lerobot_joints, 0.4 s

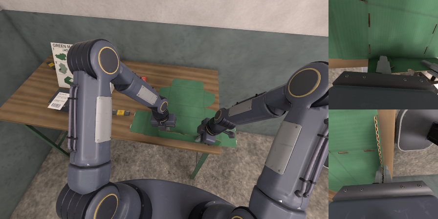R joints -4 49 -3 113 7 17 85, 418 -86 851, 2 34 -94, -100 0 -2, 3. L joints -10 53 0 107 -20 23 29, 437 66 851, 0 -20 -98, 1 -98 20, 0. Torso joints 578. Base. Head 10 54. Camera 45 13 1582, 58 10 -81, 17 -98 0
{"right_j1.pos": -4.5, "right_j2.pos": 49.4, "right_j3.pos": -2.8, "right_j4.pos": 112.7, "right_j5.pos": 7.0, "right_j6.pos": 16.9, "right_j7.pos": 85.3, "right_grip.pos": 2, "left_j1.pos": -9.9, "left_j2.pos": 52.5, "left_j3.pos": -0.3, "left_j4.pos": 106.5, "left_j5.pos": -20.5, "left_j6.pos": 23.4, "left_j7.pos": 29.1, "left_grip.pos": 0, "t1.pos": 577.6, "forward.pos": 0.0, "left.pos": 0.0, "turn_left.pos": 0.0, "pan.pos": 10.0, "tilt.pos": 54.1}

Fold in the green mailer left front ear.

{"right_j1.pos": -4.5, "right_j2.pos": 50.1, "right_j3.pos": -3.0, "right_j4.pos": 112.3, "right_j5.pos": 7.0, "right_j6.pos": 17.6, "right_j7.pos": 85.5, "right_grip.pos": 0, "left_j1.pos": -10.2, "left_j2.pos": 52.3, "left_j3.pos": -0.4, "left_j4.pos": 107.0, "left_j5.pos": -20.3, "left_j6.pos": 23.2, "left_j7.pos": 29.3, "left_grip.pos": 0, "t1.pos": 576.8, "forward.pos": 0.0, "left.pos": -0.1, "turn_left.pos": 0.0, "pan.pos": 10.0, "tilt.pos": 54.1}
